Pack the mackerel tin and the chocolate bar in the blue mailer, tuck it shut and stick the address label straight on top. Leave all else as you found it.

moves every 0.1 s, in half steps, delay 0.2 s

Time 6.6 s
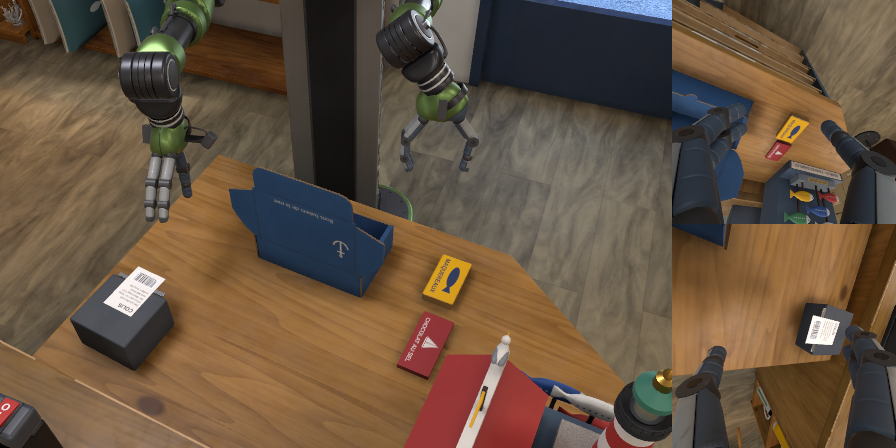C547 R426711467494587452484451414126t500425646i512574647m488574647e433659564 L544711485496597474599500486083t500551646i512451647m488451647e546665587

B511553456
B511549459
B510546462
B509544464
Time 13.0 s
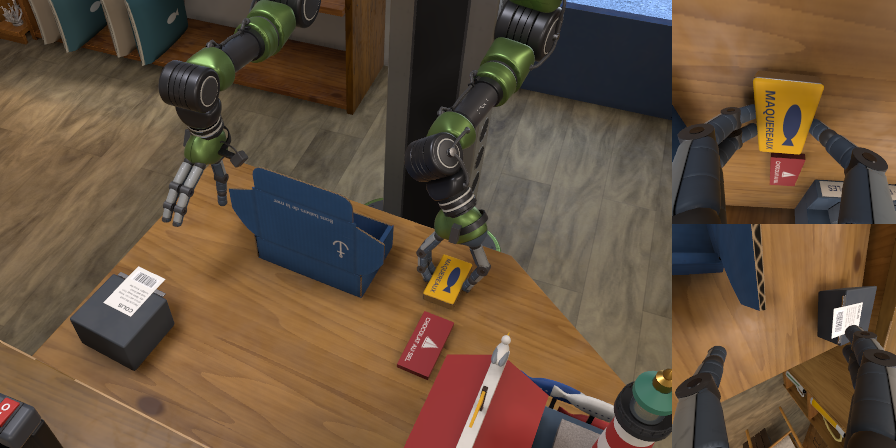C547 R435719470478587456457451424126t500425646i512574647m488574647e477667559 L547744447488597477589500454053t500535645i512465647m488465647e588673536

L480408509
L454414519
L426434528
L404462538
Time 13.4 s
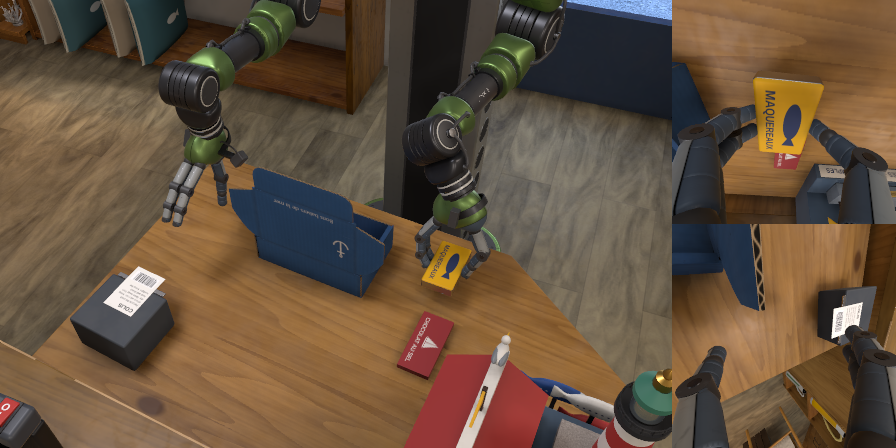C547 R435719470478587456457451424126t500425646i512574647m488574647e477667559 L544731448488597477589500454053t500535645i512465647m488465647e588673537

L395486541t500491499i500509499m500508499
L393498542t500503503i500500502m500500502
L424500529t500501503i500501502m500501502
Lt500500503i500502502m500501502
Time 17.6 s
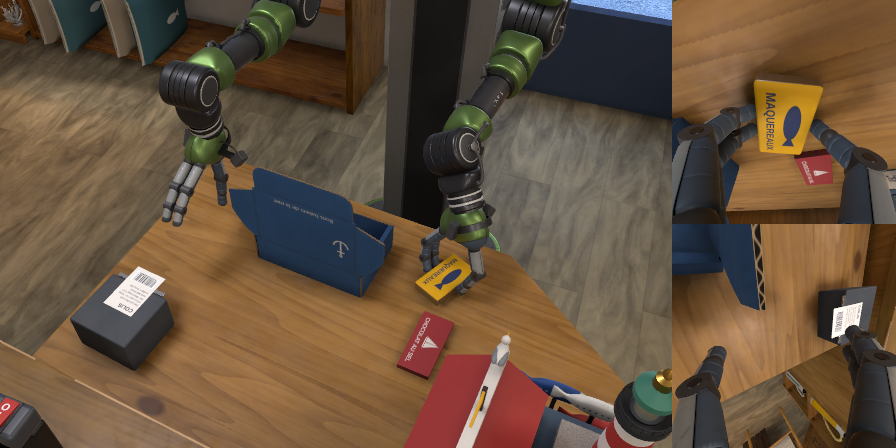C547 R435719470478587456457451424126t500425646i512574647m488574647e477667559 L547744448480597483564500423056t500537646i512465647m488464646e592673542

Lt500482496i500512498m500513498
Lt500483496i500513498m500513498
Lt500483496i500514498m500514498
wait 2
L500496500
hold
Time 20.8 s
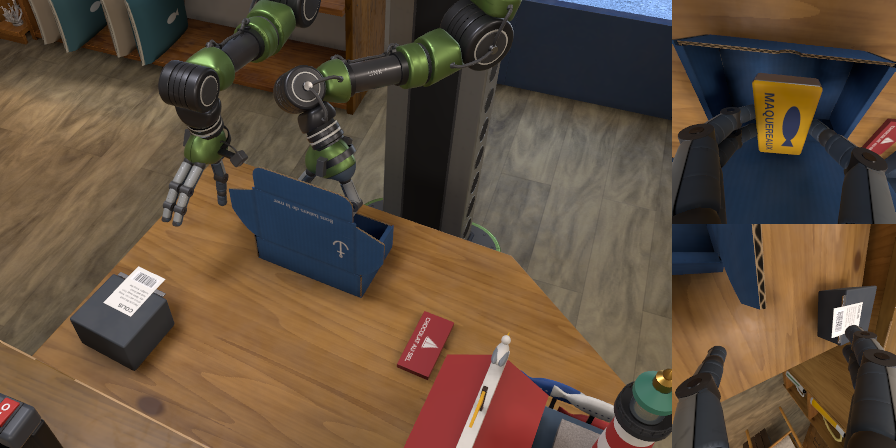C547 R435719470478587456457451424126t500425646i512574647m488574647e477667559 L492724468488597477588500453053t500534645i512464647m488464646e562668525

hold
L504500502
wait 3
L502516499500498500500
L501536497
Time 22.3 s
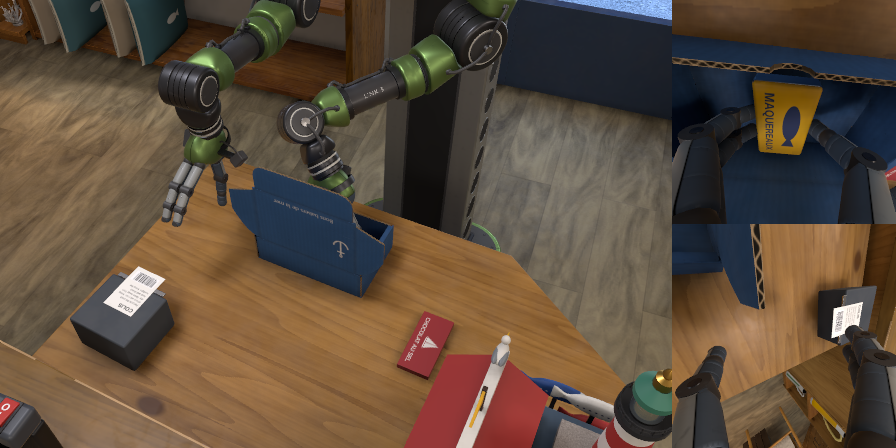C547 R435719470478587456457451424126t500425646i512574647m488574647e477667559 L491742467488597477589500454053t500534645i512464647m488464646e559667523

Lt500502500i500498500m500498500
Lt500503500i500496500m500496500
Lt500504500i500496500m500496500
Lt500508500i500493500m500493500
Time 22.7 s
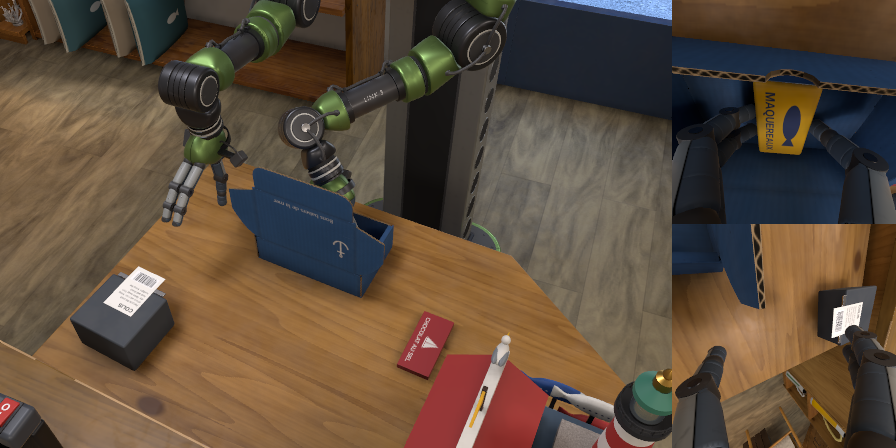C547 R435719470478587456457451424126t500425646i512574647m488574647e477667559 L491743467488597477589500454058t500537645i512462647m488462647e558667523

Li500495500m500495500
L501498502
hold
hold
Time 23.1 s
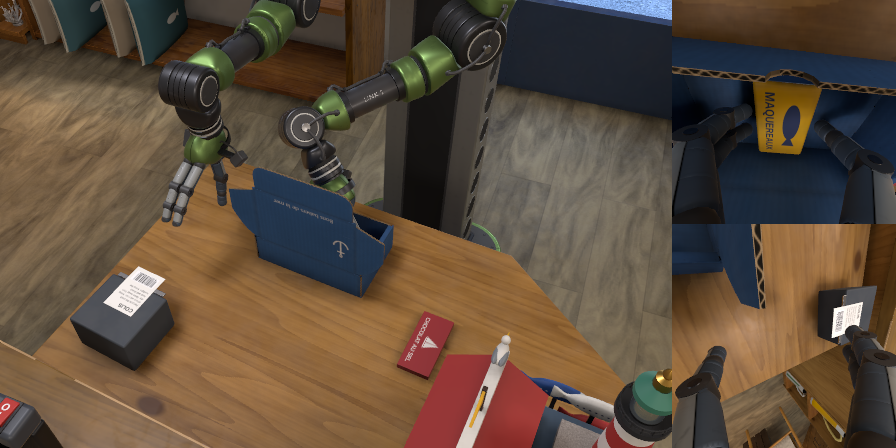C547 R435719470478587456457451424126t500425646i512574647m488574647e477667559 L491743467488597477589500454071t500544645i512456647m488456647e558667523

hold
R498480505494488506500t500508500i500492500m500492500 L503486501t500499500i500501500m500501500
R496460509489472513500t500512500i500488500m500488500 L504470502
R494438517486456520500t500511500i500489500m500489500 L504452502
R494426526483444523500t500510499i500490499m500490499 L505438504
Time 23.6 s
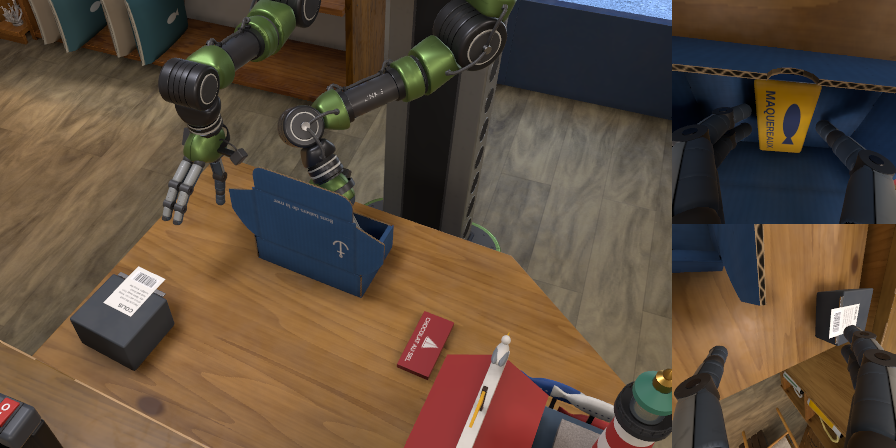C547 R435716471479585452464448423118t500432646i512567647m488567647e478668561 L491741467488597478589500454071t500544645i512457647m488457647e559667523

R495426532486436524500t500511500i500489500m500489500 L512428500
R496436534490432527500t500511500i500489500m500489500 L522424494
R498452524491432528500t500512500i500488500m500488500 L543440483502500499500
R500468516492432530500t500511500i500489500m500489500 L561460470505500497500
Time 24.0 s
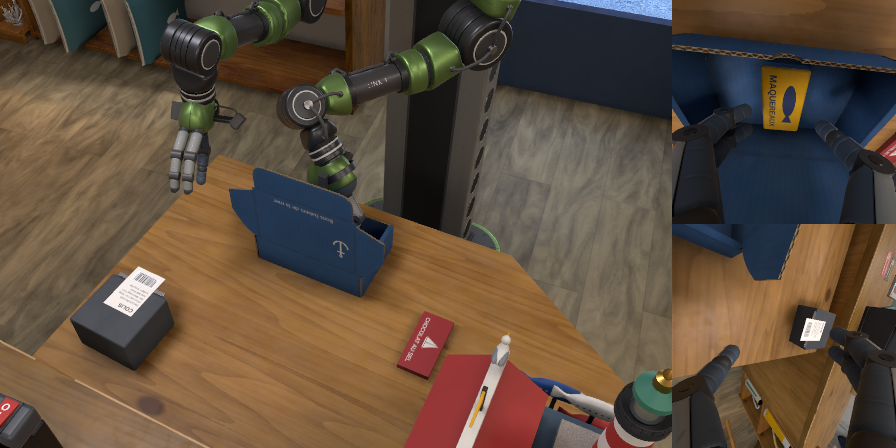C547 R434703475488578438503438421092t500445646i512554647m488554647e481670570 L493729467488597477589500454070t500544645i512457647m488457647e562668524

R500480509493432532500t500507500i500495500m500495500 L573482463505500497500
R500488504495432532500t500502500i500498500m500498500 L579494460505500497500
R502494503496432534500t500506500i500495500m500495500 L580498462505500497500
R500496504496432534500t500517498i500486499m500486499 L580498462505500497500
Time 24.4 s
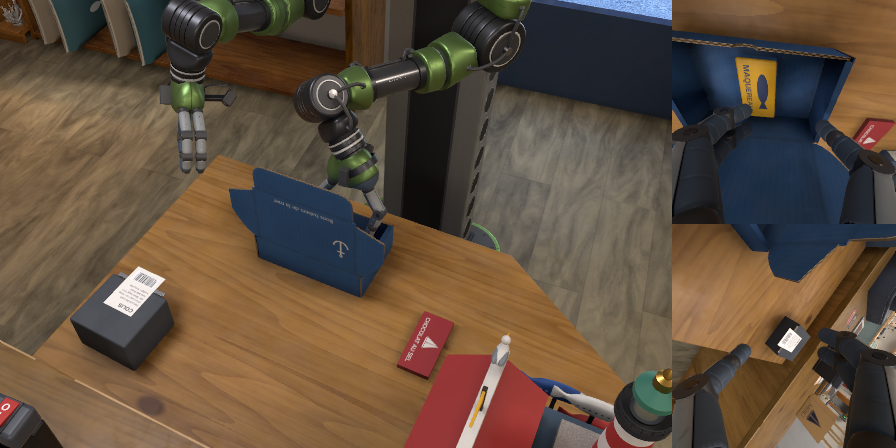C547 R434699477500574433541439432073t500454646i512545647m488545647e483671574 L503724461489597480589501454070t500544645i512457647m488457647e567669525

R500496504494432533500t500505500i500496500m500496500 L580500462504500495500
R500496504494432533500t500496500i500502500m500502500 L579500460504500495500
R501496502494432533500 L579500460505500497500
R501496502496432534500t500494500 L579500460505500497500
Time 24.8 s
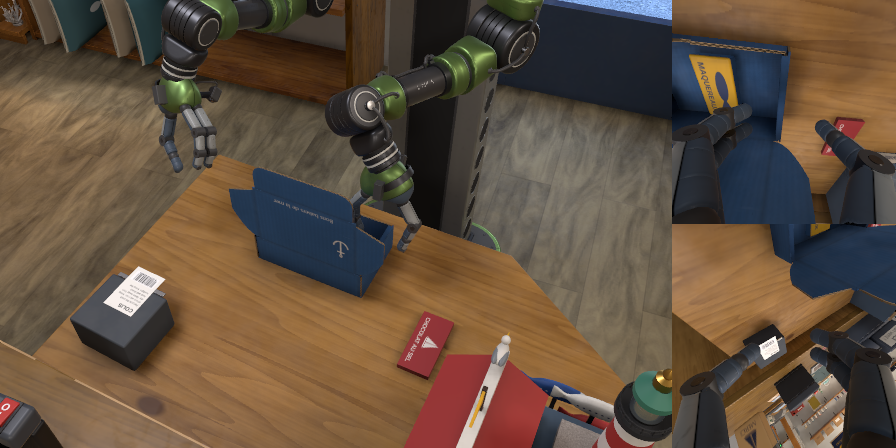C547 R434698477514574434577450460056t500464645i512537647m488537647e484672577 L517724454491598484588500453070t500544645i512457647m488457647e574671525

R501496502496432534500 L579500460507500496500
R501494502495432532500 L576500455506500494500
R499494503498432533500 L566504446506500494500
R499494503502434536500 L553506435507500496500
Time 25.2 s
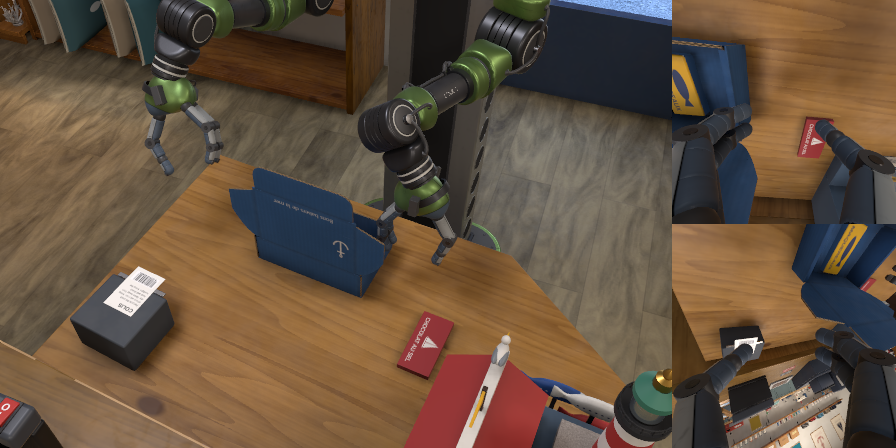C547 R434698478527577442595470505069t500456646i512542647m488542647e484672579 L533724445493599489588501453070t500544645i512457647m488457647e578671525

R501492502510436538500 L532510427507500496500
R501492502520440539500 L512512420509500495500
R502490499530446541500 L493514419508500493500
R503490501535450542500 L482514420507500496500
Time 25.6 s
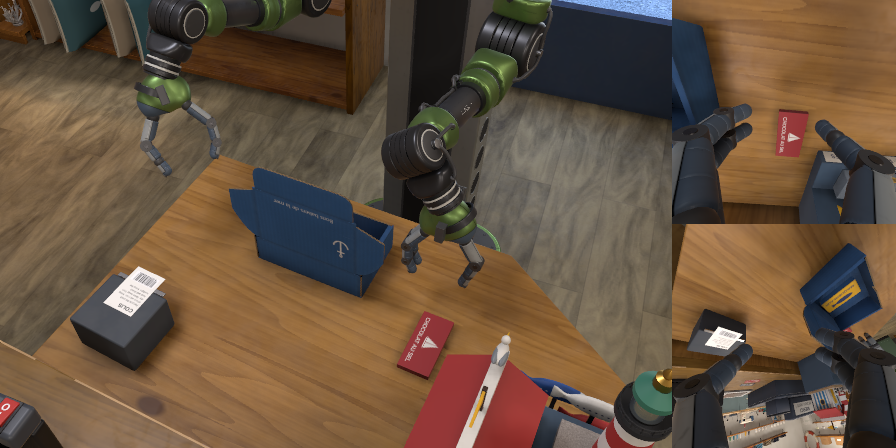C547 R434697478529586459590491543069t500456646i512542647m488542647e482671576 L540726432496600494588501453070t500544645i512457647m488457647e575669516

R503488501539456545500 L477514428505500497500
R503488501538462543500 L479510438505500497500
R504490502534470536500 L485508453
R503492501525478527500 L488504467503500498500
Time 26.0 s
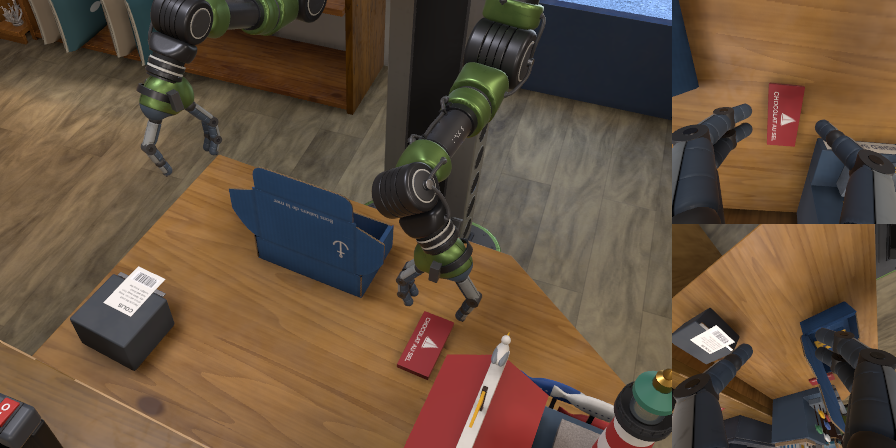C547 R434696478514598484577499564069t500456646i512542647m488542647e480670570 L537729419499600498588500453070t500544645i512457647m488457647e568664504

R502496503515488514500 L495502482
R501498502506494506500
hold
hold
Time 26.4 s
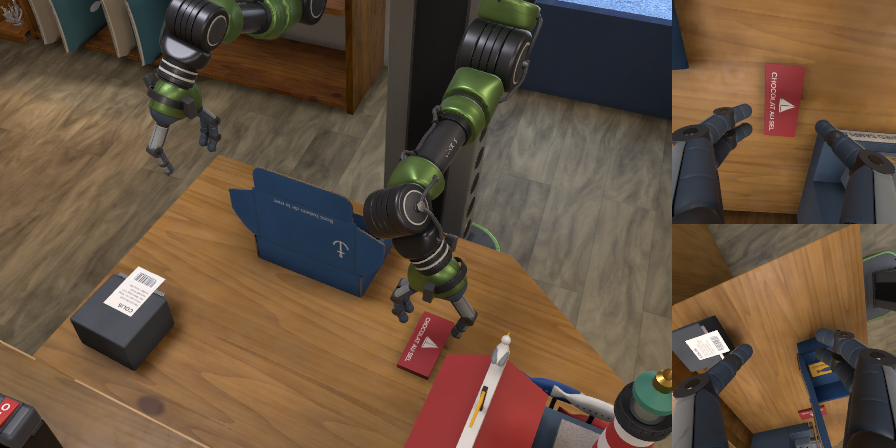C547 R434695479500600500568500573069t500456646i512542647m488542647e480669565 L535730413500600501588500453070t500544645i512457647m488457647e563659495

hold
hold
L501520502
R501498502 L499540503
L499556503
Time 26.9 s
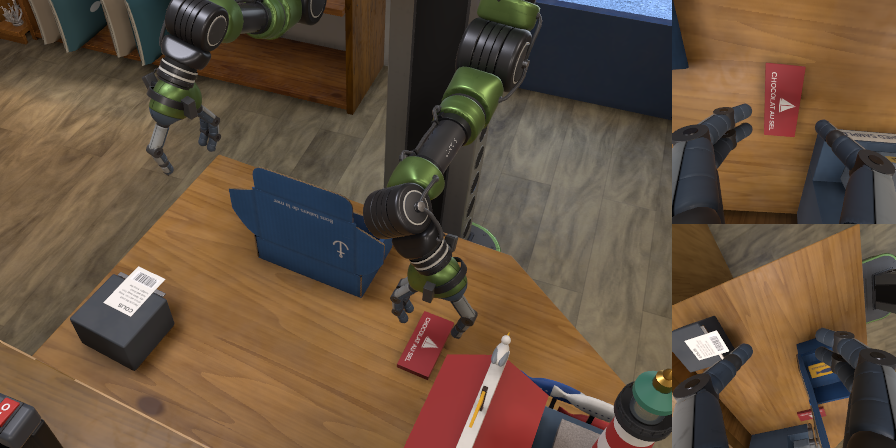C547 R434695479500600500568500574069t500456646i512542647m488542647e480669565 L535730414500600500588500453070t500544645i512457647m488457647e563659495

L499560503t500496500i500504500m500504500
L502556503t500495500i500505500m500505500
L502546503t500495500m500505500
L501526502t500495500i500505500m500505500
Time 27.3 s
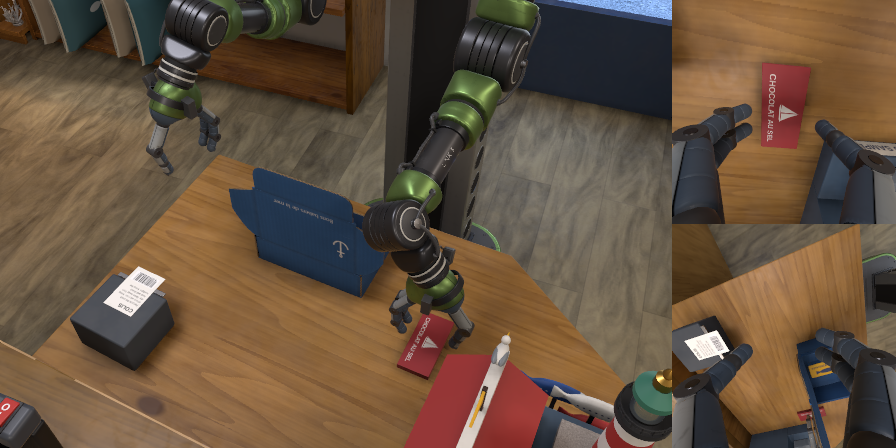C547 R434695479500600500568500574069t500456646i512542647m488542647e480669565 L534739414500600501588500453069t500543645i512458647m488458647e562657492

Lt500495500i500505500m500505500
L501500502t500495500i500505500m500505500
Lt500495500i500505500m500505500
Lt500495500i500505500m500501500
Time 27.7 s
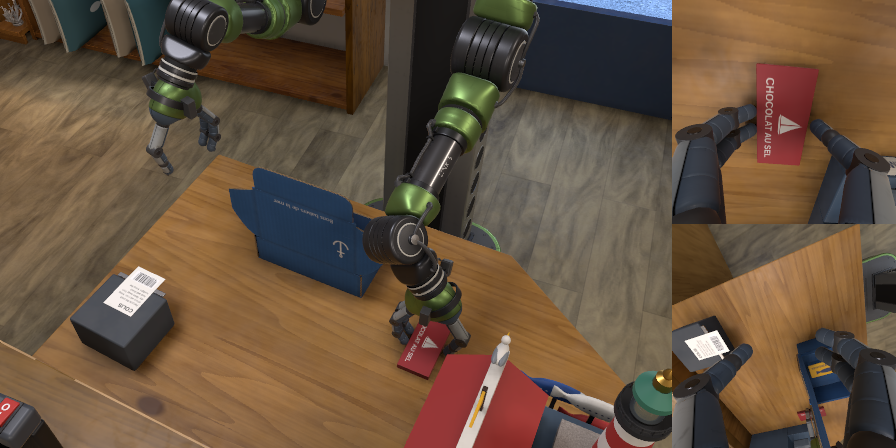C547 R434695479500600500568500574069t500456646i512542647m488542647e480669565 L534745414500600500588501453056t500536645i512463647m488464647e560655490

Lt500501500i500505500
Lt500498500i500502500m500502500
Lt500494499i500505499m500506499
Lt500490498i500507499m500508499
L504498502t500489498i500508499m500509499
L503478505i500508499
L507452512
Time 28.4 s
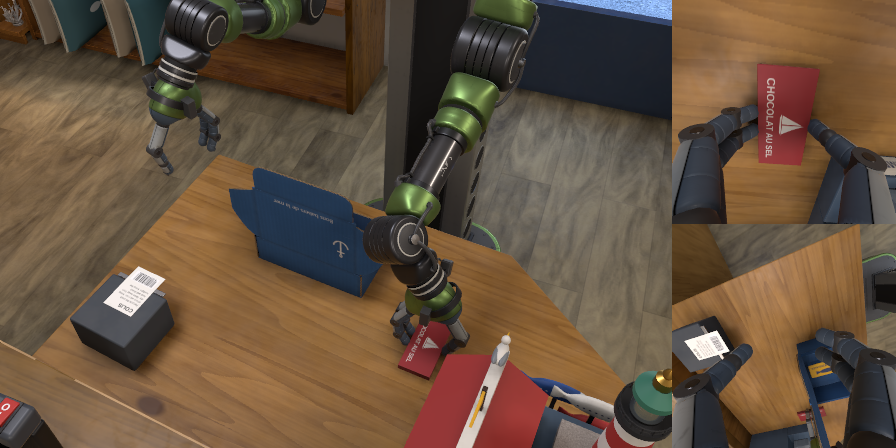C547 R434695479500600500568500574069t500456646i512542647m488542647e480669565 L534745414500600500588500453052t500534645i512465647m488465647e560655490

L508424530
L511410551
L512424583
R502498503 L510448607
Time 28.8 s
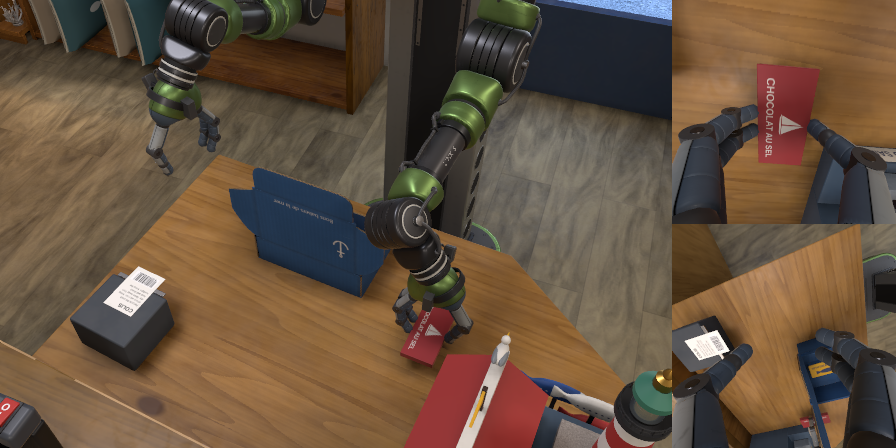C547 R434695479500600500568500574069t500456646i512542647m488542647e480669565 L536734418500600500588500453052t500534645i512465647m488465647e565661499

L504470624
L490478625
L461484614
L432490599
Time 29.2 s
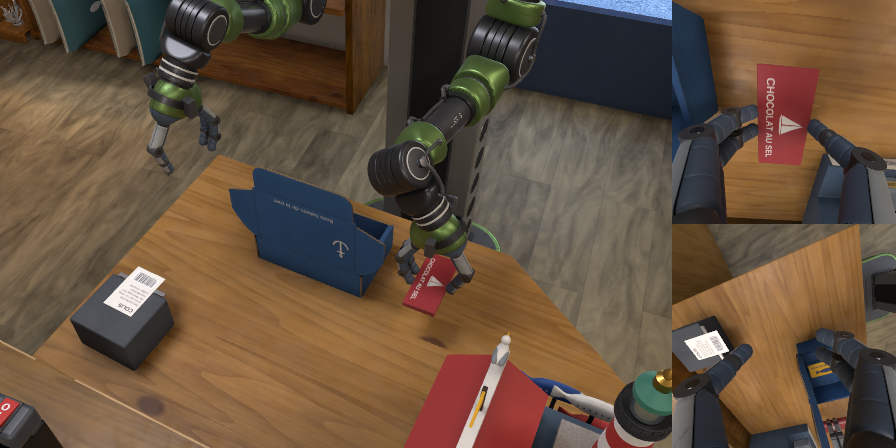C547 R434695479500600500568500574069t500456646i512542647m488542647e480669565 L536727438500600500588500453052t500534645i512465647m488465647e573669516

L405494579
L390498565
L383498557501500502500
L385500556499502503500
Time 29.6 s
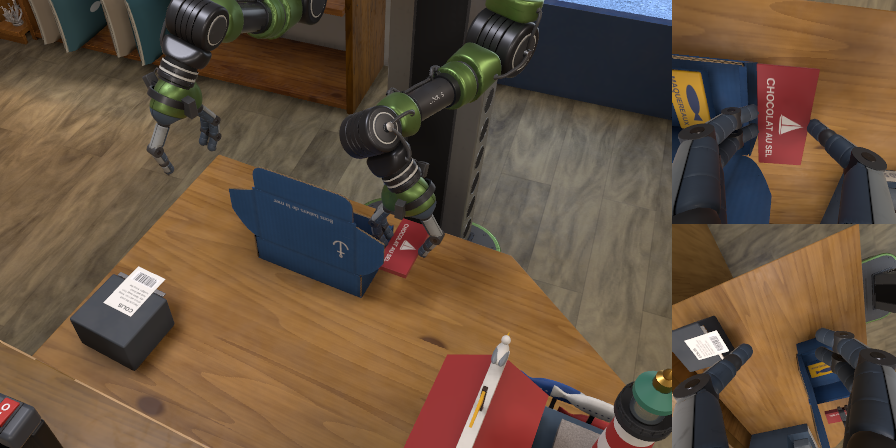C547 R434695479500600500568500574069t500456646i512542647m488542647e480669565 L521725454500600500588500453052t500534645i512465647m488465647e570669520

L388498554498502505500
L395498550497504506500
L415496541498504505500
L437498531
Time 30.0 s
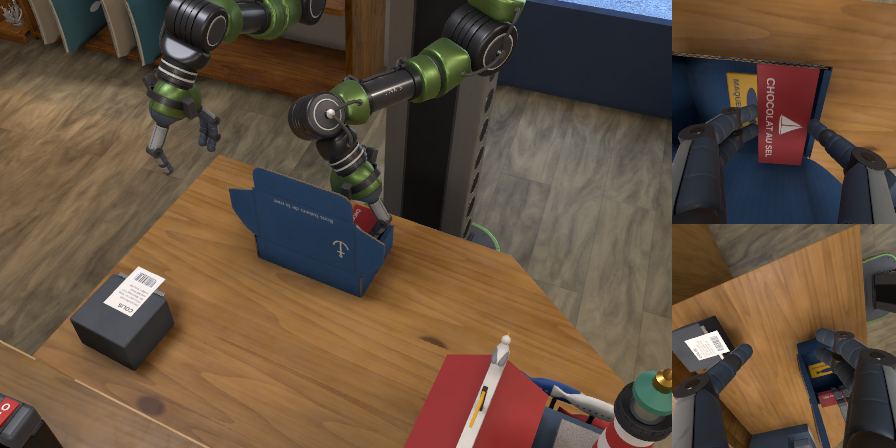C547 R434695479500600500568500574069t500456646i512542647m488542647e480669565 L500726464498600498588501452052t500534645i512465647m488465647e560666519

L466498517
L486498508
L499498503501500502500
hold
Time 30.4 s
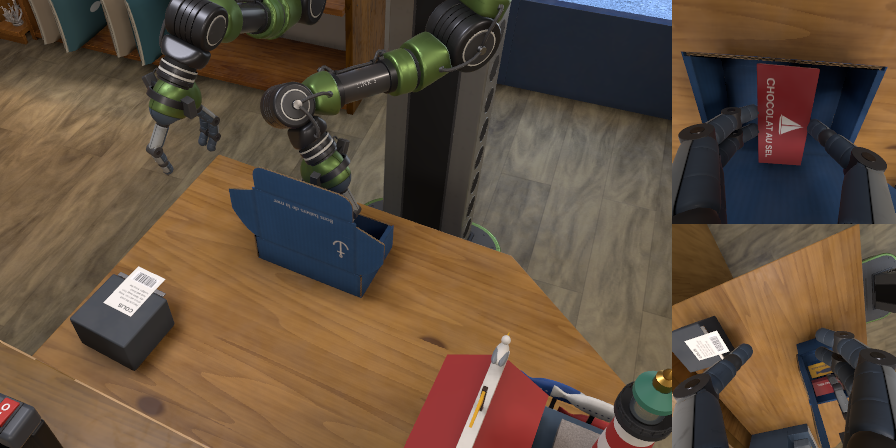C547 R433695479500600500568500574069t500456646i512542647m488542647e480669565 L492726468497600498587502451052t500534645i512465647m488465647e555664519

hold
L502518499
L500538496500498500500
L499554494500496500500
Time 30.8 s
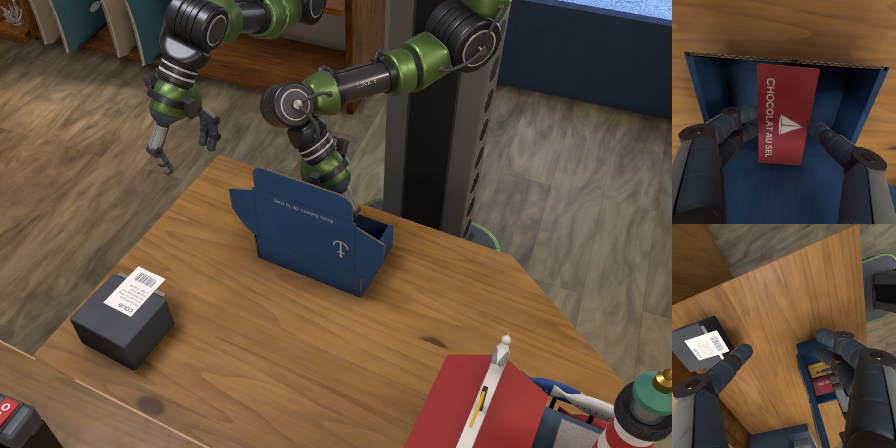C547 R434695479500600500568500574069t500456646i512542647m488542647e480669565 L492726468496600498587502451052t500534645i512465647m488465647e555664519

L500556496
L500550500
L501538502t500493499i500506499m500507499
L501520502t500498500i500502500m500502500
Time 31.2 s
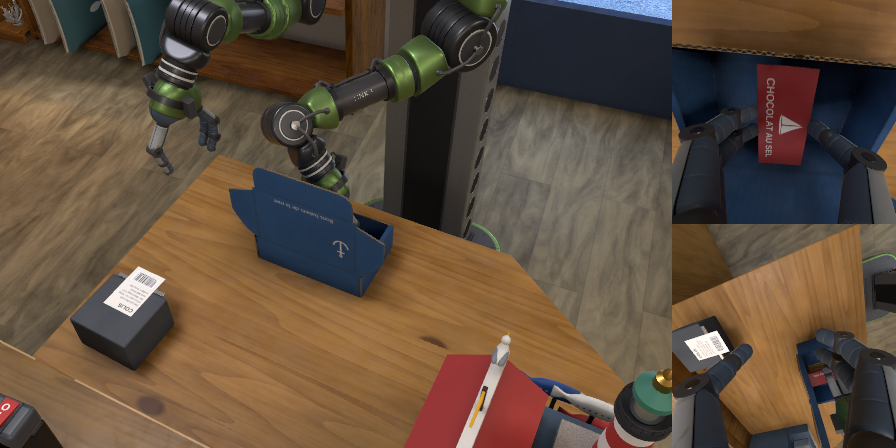C547 R433695479500600500568500574069t500456646i512542647m488542647e480669565 L491737467497600499588502452052t500534645i512465647m488465647e552663517

Lt500501500i500499500m500499500
L503500501t500502500i500498500m500498500
Lt500503500i500496500m500496500
Lt500504500i500495500m500495500
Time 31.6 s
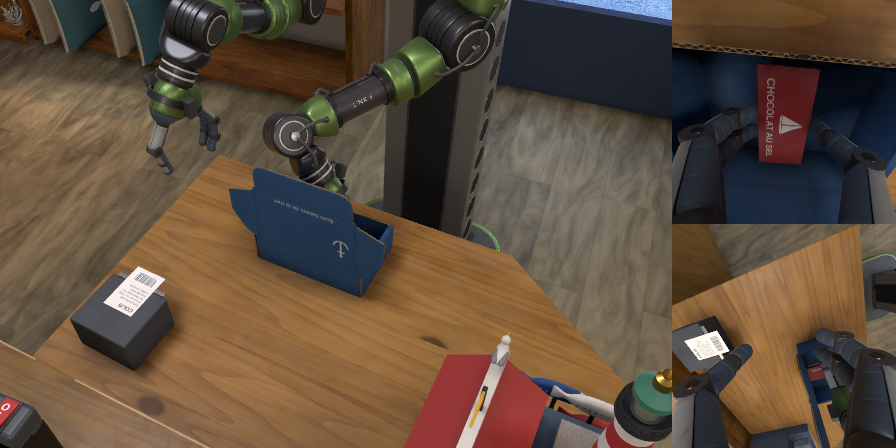C547 R434695479500600500568500574069t500456646i512542647m488542647e480669565 L491739467497600498588502452055t500536645i512464647m488464647e552663517

Lt500508500i500493500m500493500
Li500495500m500495500
hold
Li500499500
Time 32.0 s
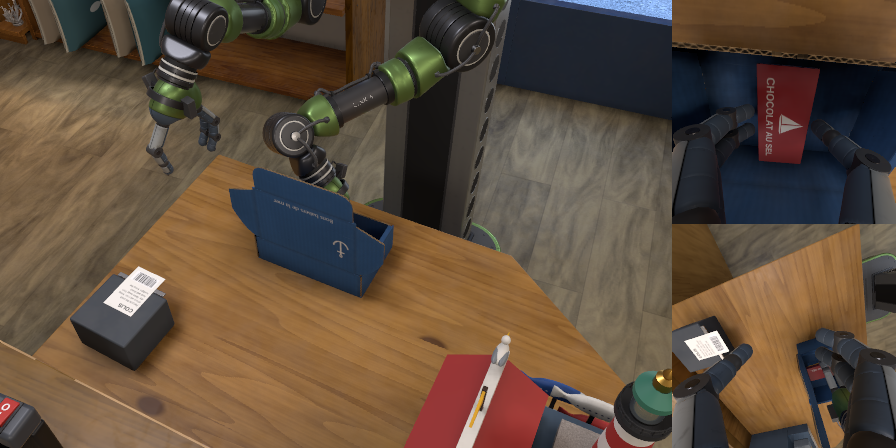C547 R434695479500600500568500574069t500456646i512542647m488542647e480669565 L491739467497600498588502452067t500542645i512458647m488458647e552663517

hold
hold
Rt500508500i500492500m500492500 L503476501
Rt500512500i500488500m500488500 L504450502498502501500t500496500i500504500m500504500
Rt500512500i500488500m500488500 L512418500498506501500t500488500i500512500m500512500
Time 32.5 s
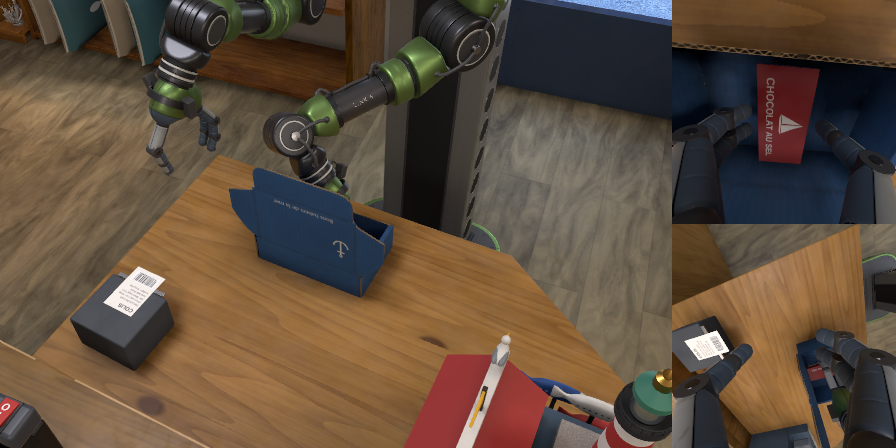C547 R434695479500600500568500574067t500457646i512542647m488542647e480669565 L491738467497600498588502452070t500544645i512457647m488457647e552663517

Rt500512500i500488500m500488500 L524400498498514501500t500488500
Rt500512500i500488500m500488500 L548394487497530502500t500488500i500512500m500512500
Rt500509500i500492500m500492500 L569400479497546502500t500488500i500512500m500513500
Rt500508498i500493499m500493499 L585406472495556503500t500488500i500512500m500513500
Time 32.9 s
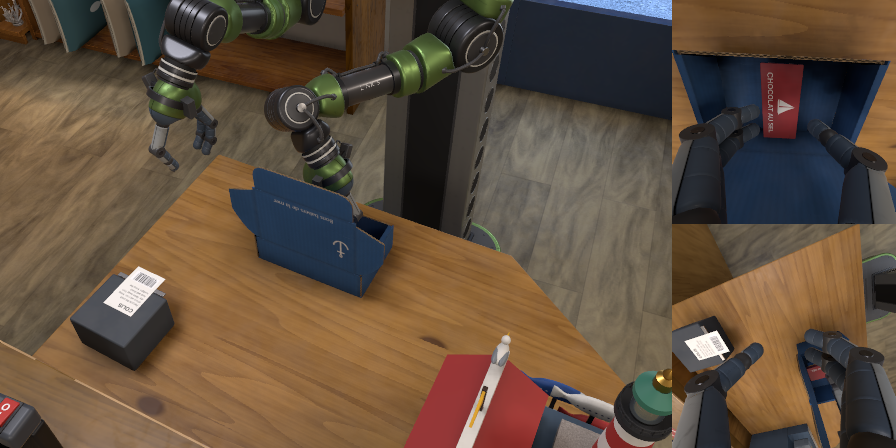C547 R433695479500600500568500574038t500472646i512527647m488527647e480669565 L495722466495600497583503445047t500532645i512468647m488468647e558666520

Rt500503500i500497500m500497500 L591412469494560501500t500498499i500502499m500503499
Rt500508497i500494498m500494498 L584418466494562501500t500494499i500505499m500505499
R504498500t500517493i500486495m500486495 L572426461493564499500t500499500i500501500m500502500
R517500493t500503499i500497499m500497499 L551440455495564498500t500495499i500505499m500505499
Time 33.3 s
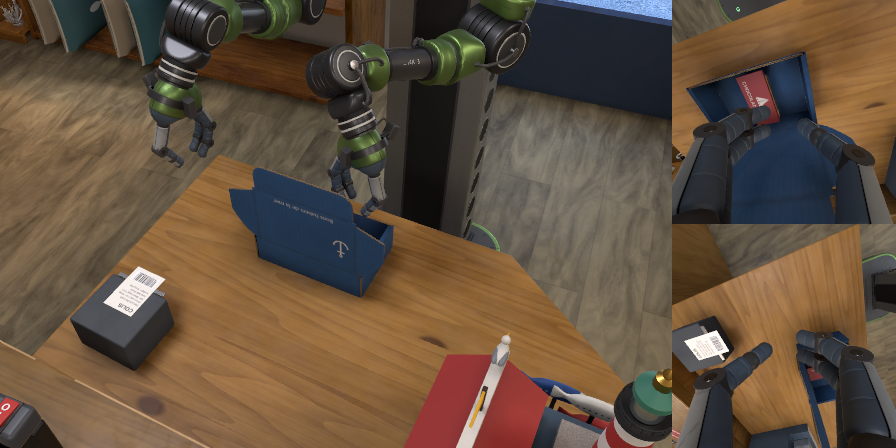C547 R434695479500600500568500574024t500479645i512521646m488521646e480669565 L510706460492600497558502419030t500524645i512476646m488477646e572671525

R532500484t500508497i500492498m500492498 L526458448497562495500t500494499i500506499m500506499
R556500473t500491505i500506503m500506503 L504472442498562492500t500500501i500501500m500501500
R573498466 L490482437500562491500t500498500i500502500m500502500
R580498462 L483488438500560491500t500502501i500500501m500498501
